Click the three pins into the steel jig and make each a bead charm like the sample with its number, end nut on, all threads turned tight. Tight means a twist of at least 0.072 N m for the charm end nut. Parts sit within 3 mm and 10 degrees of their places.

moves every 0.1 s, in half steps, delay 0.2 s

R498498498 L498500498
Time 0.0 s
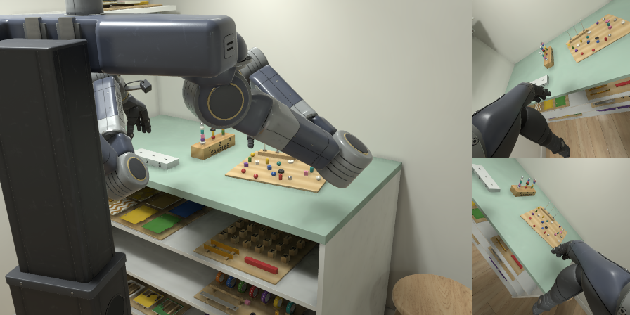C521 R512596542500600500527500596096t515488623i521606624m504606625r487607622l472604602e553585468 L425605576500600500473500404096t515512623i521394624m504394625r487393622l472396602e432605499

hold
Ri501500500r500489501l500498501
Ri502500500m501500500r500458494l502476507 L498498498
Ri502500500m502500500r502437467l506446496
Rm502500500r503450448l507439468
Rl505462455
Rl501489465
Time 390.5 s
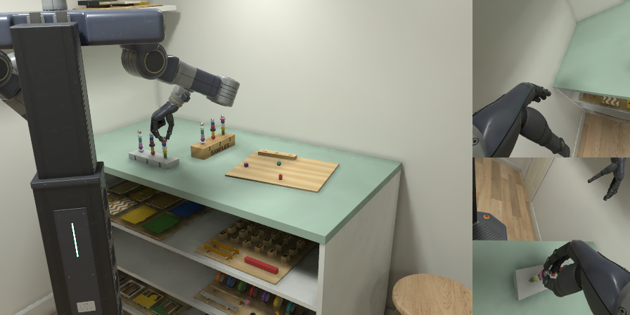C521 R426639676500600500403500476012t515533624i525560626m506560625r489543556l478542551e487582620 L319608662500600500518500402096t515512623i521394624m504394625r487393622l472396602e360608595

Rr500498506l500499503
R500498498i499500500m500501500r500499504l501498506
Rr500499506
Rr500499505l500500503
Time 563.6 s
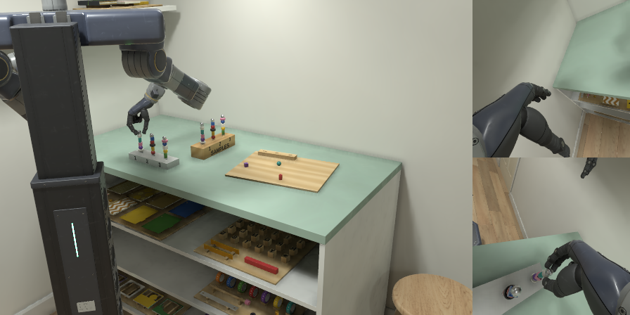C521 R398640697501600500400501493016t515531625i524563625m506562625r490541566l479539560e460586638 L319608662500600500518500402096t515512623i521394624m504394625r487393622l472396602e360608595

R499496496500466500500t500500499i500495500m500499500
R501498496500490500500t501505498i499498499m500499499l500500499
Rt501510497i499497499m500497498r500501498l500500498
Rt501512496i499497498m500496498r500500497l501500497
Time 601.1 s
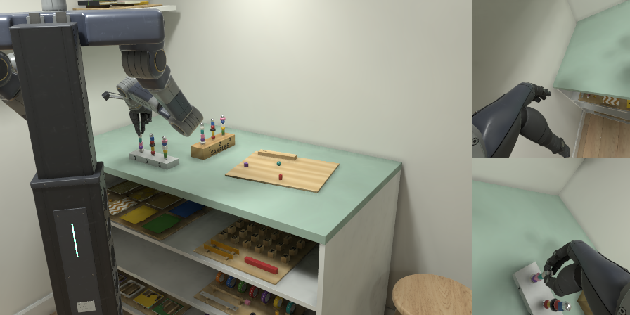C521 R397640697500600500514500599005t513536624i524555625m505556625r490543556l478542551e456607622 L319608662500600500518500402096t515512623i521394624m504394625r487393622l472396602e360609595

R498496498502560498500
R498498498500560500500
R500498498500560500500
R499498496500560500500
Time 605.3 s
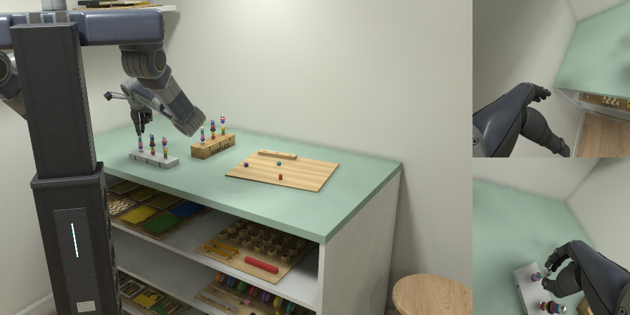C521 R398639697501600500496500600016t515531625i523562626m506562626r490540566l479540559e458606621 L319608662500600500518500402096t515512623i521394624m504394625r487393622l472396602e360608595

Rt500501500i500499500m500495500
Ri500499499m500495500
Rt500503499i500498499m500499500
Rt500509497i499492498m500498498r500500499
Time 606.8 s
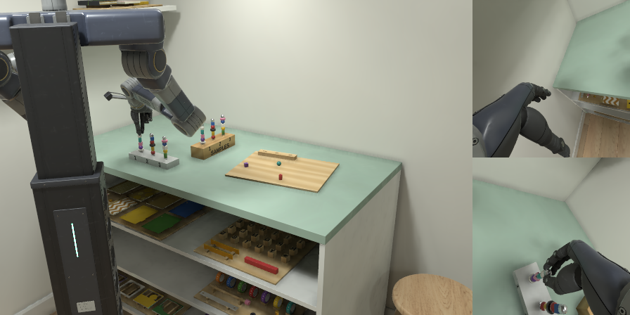C521 R398639697501600500497500600006t515536625i524558626m506555625r490540559l479540553e458607621 L319608662500600500518500402096t515512623i521394624m504394625r487393622l472396602e360609595

R499498496500556500500t504526489i496483493m499490495
R497500496500566500500t505527488m499490495r500501499e454492529
R498500498500568500500i495482493m500493497r500501499
R500498498500568498500t508525489i494481492
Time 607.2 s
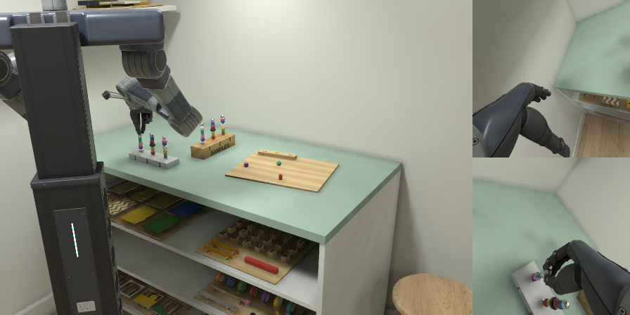C521 R398640697500600500519500598002t513538624i526557626m506553623r490541557l478541551e453607622 L319608662500600500518500402096t515512623i521394624m504394625r487393622l472396602e360609595

R499498496500568498500t509526489i494480491r499501499
R500498498500568498500
R498498498500562500500t510524489i494477490m500498499
R498496498502538500500t507522490i492484494m500495497
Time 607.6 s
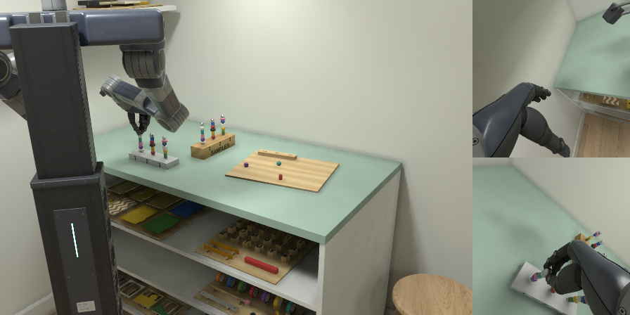C521 R398640697500600500565500576000t511540623i525559627m506549622r490542556l478541551e442604629 L319608662500600500518500402096t515512623i521394624m504394625r487393622l472396602e360609595

R500496498t506521490i491486495m499492496
Rt502516492i497497499
Rt503516492i497495498
Ri497494497r500501500
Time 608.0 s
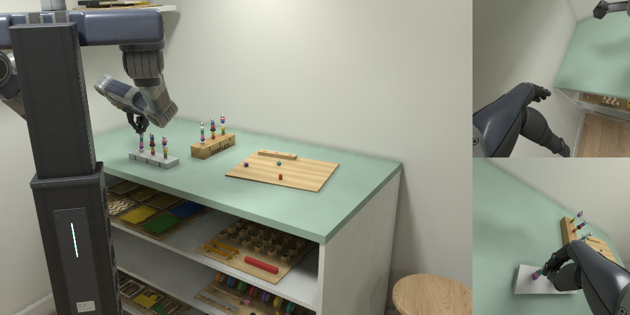C521 R397640696500600500585500553000t515550620i524545622m506550623r489542556l478541551e433602632 L319608662500600500518500402096t515512623i521394624m504394625r487393622l472396602e360609595

Rt503508496i499499499m501496498r500500502l500500501
Rt502493502i501509502m501505501r500499503l501498505
Rt501482504i502512502m501512502r500498507
Rt501481504i502515502m501512502r500499504l501498506
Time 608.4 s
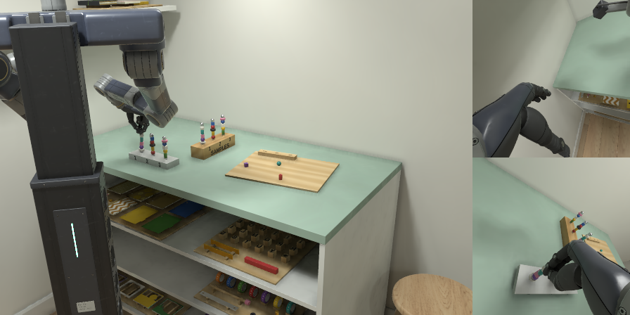C521 R397639696500600500585500553000t514550620i522546623m504550623r490543557l478541551e433601632 L319608662500600500518500402096t515512623i521394624m504394625r487393622l472396602e360609595

Ri502513502
Ri502515504m501505501r500500502l500500503
Ri502515504
Ri501517504m501503501r500500502
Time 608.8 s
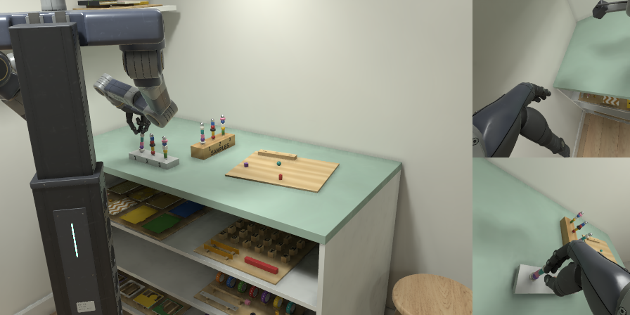C521 R397639696500600500585500553007t514534624i523551622m506561625r490541562l479539558e433601632 L319608662500600500518500402096t515512623i521394624m504394625r487393622l472396602e360609595

Ri501518504r500500502
Ri501518504
Ri501518504r500499501
Ri501519504r500499501
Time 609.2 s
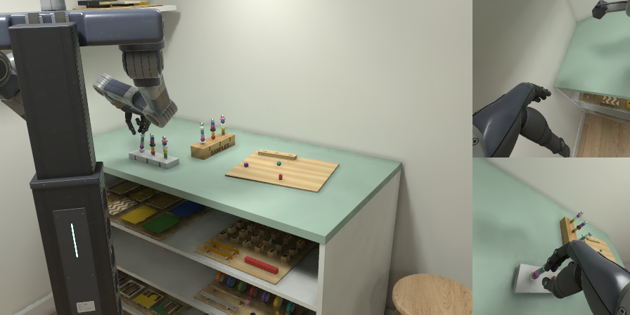C521 R396639696500600501585499553014t515531624i523556623m506564625r490541565l478539560e433601632 L319608662500600500518500402096t515512623i521394624m504394625r487393622l472396602e360608595

Ri502519504m502500500
Rt500503500i502510503m501497500
R508506501498500500500t500504499i501504501m500499499
R506506499t501512497i500498500m499495498r500501498l500500498
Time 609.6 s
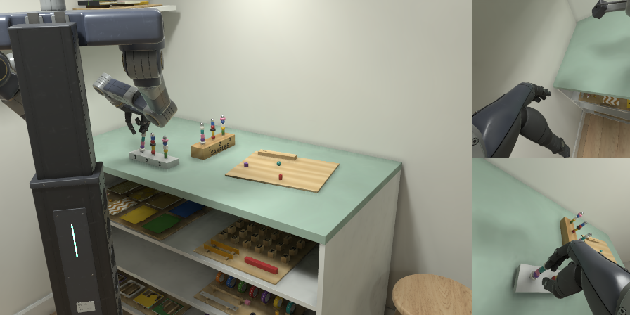C521 R396639696500600501585499553017t515531624i523561624m506564625r490540566l478539560e433601632 L319608662500600500518500402096t515512623i521394624m504394625r487393622l472396602e360608595

R502502500t502520493i499495498m499492497r500500497l501500497
R500496500t502522491i499494498m500492497r500500497
R500488498t501514494r500500497l501501497e505492507
R502478498t501507498i500498500m500498500l500500498
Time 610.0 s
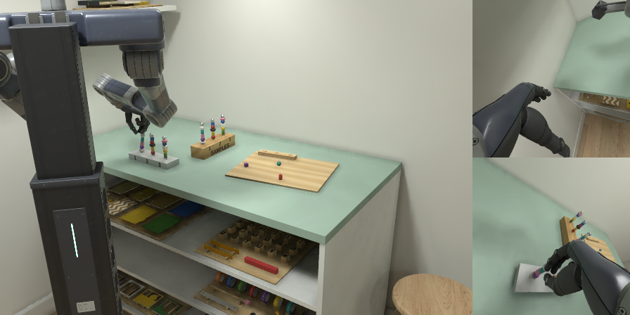C521 R396639696501600500585500552000t516542621i522554623m506557622r490540564l478539558e433601632 L319608662500600500518500402096t515512623i521394624m504394625r487393622l472396602e360609595

R504474497t501503499i500499500m500500501r500500499l500500499
R500474498t500492502i501504501m500505502r500500502l500500502
R497478509t499481504i501511502m501512503l501499503
R495486521t499486504i501506502m500508503r500500502
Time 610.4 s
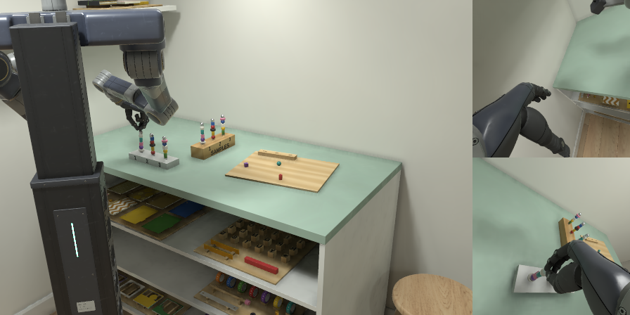C521 R396635696500600500585500553000t516546620i523556624m506554622r490540562l479539555e434600634 L319608662500600500518500402096t515512623i521394624m504394625r487393622l472396602e360609595

R496492517t500485502i500510501m500511501r500500502l500500502
Ri500506500r500500502
R500498498t500494500m500505500
Rl500500501
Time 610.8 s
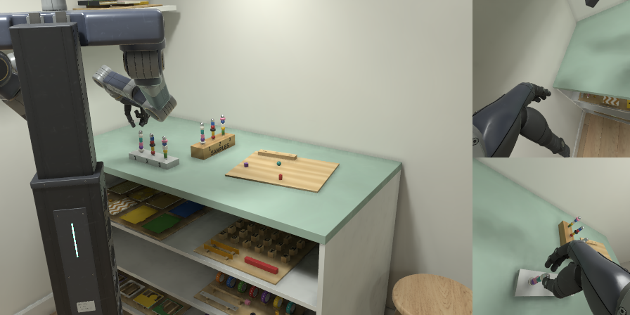C521 R396632699500600500585500553020t515530624i524564626m506565625r490540564l479539558e432597636 L319608662500600500518500402096t515512623i521394624m504394625r487393622l472396602e360609595

hold
hold
hold
R503502495500486500500t500502500i500499500m500499500
R507504493500472500500t500507499i500497499m500497499r500500499l501500499
